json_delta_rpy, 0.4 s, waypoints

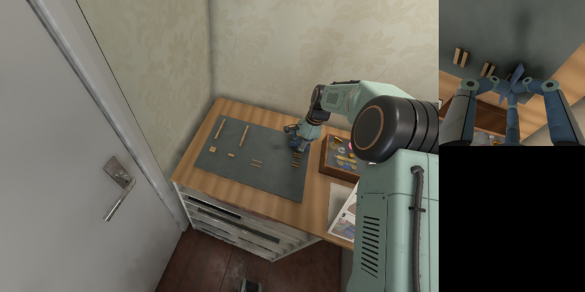R 605 97 28, 0 0 -100, 100 0 0, 2, tips 0 -11 132, 6 5 132, -7 5 132. Base. Camera 40 236 698, 54 20 -82, 36 -93 0

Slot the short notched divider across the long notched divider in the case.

{"arm": {"position": {"x": -0.5, "y": 0.6, "z": 28.6}, "grip": 0.00, "thumb": {"thumb_x": 0.0, "thumb_y": 5.1, "thumb_z": -3.3}, "index": {"index_x": -5.3, "index_y": -4.7, "index_z": -5.1}, "middle": {"middle_x": 5.4, "middle_y": -4.6, "middle_z": -4.2}}, "base": {"forward": 0.0, "left": 0.1, "turn_left": 0.0}}
